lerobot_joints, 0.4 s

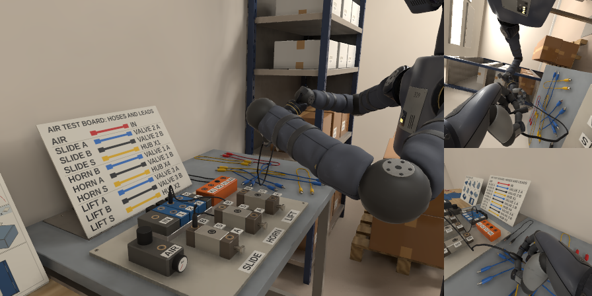R joints 29 70 -31 125 68 -49 53, 487 -204 975, 3 55 -83, 100 6 7, 0, tips 17 36 105, 19 56 108, 6 44 63, -10 41 57, -22 42 52. L joints 61 46 -58 104 130 -57 -98, 479 35 1038, 30 -66 -69, 61 69 -40, 1, tips 17 -35 107, 19 -56 109, 7 -45 63, -10 -43 56, -22 -42 51. Torso joints 675. Base. Camera 448 938 1251, 18 -95 -25, -98 -19 0
{"right_j1.pos": 29.3, "right_j2.pos": 69.6, "right_j3.pos": -31.4, "right_j4.pos": 125.2, "right_j5.pos": 67.9, "right_j6.pos": -48.6, "right_j7.pos": 53.3, "right_grip.pos": 0, "right_thumb_x.pos": 17.4, "right_thumb_y.pos": 35.6, "right_thumb_z.pos": 105.2, "right_index_x.pos": 18.8, "right_index_y.pos": 55.6, "right_index_z.pos": 107.6, "right_middle_x.pos": 6.2, "right_middle_y.pos": 44.2, "right_middle_z.pos": 62.7, "right_ring_x.pos": -10.2, "right_ring_y.pos": 41.3, "right_ring_z.pos": 56.7, "right_little_x.pos": -21.7, "right_little_y.pos": 41.7, "right_little_z.pos": 51.7, "left_j1.pos": 61.1, "left_j2.pos": 46.0, "left_j3.pos": -57.6, "left_j4.pos": 103.9, "left_j5.pos": 129.6, "left_j6.pos": -57.1, "left_j7.pos": -97.9, "left_grip.pos": 1, "left_thumb_x.pos": 17.3, "left_thumb_y.pos": -34.8, "left_thumb_z.pos": 106.6, "left_index_x.pos": 18.5, "left_index_y.pos": -55.6, "left_index_z.pos": 108.6, "left_middle_x.pos": 6.9, "left_middle_y.pos": -45.0, "left_middle_z.pos": 63.2, "left_ring_x.pos": -10.1, "left_ring_y.pos": -42.7, "left_ring_z.pos": 56.0, "left_little_x.pos": -21.8, "left_little_y.pos": -41.7, "left_little_z.pos": 51.0, "t1.pos": 675.5, "forward.pos": 0.0, "left.pos": 0.0, "turn_left.pos": 0.0}

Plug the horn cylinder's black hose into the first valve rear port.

{"right_j1.pos": 30.8, "right_j2.pos": 61.6, "right_j3.pos": -30.2, "right_j4.pos": 119.3, "right_j5.pos": 82.1, "right_j6.pos": -41.0, "right_j7.pos": 43.4, "right_grip.pos": 0, "right_thumb_x.pos": 20.6, "right_thumb_y.pos": 54.9, "right_thumb_z.pos": 94.0, "right_index_x.pos": 22.7, "right_index_y.pos": 36.9, "right_index_z.pos": 94.8, "right_middle_x.pos": 6.3, "right_middle_y.pos": 44.4, "right_middle_z.pos": 62.5, "right_ring_x.pos": -10.2, "right_ring_y.pos": 43.3, "right_ring_z.pos": 55.7, "right_little_x.pos": -21.4, "right_little_y.pos": 41.7, "right_little_z.pos": 51.5, "left_j1.pos": 62.8, "left_j2.pos": 57.0, "left_j3.pos": -61.9, "left_j4.pos": 114.9, "left_j5.pos": 116.1, "left_j6.pos": -42.1, "left_j7.pos": -84.1, "left_grip.pos": 0, "left_thumb_x.pos": 19.5, "left_thumb_y.pos": -52.2, "left_thumb_z.pos": 96.5, "left_index_x.pos": 22.5, "left_index_y.pos": -38.6, "left_index_z.pos": 96.5, "left_middle_x.pos": 6.9, "left_middle_y.pos": -45.0, "left_middle_z.pos": 63.1, "left_ring_x.pos": -10.2, "left_ring_y.pos": -42.9, "left_ring_z.pos": 55.7, "left_little_x.pos": -21.2, "left_little_y.pos": -40.9, "left_little_z.pos": 51.6, "t1.pos": 676.7, "forward.pos": 0.0, "left.pos": -0.1, "turn_left.pos": 0.0}
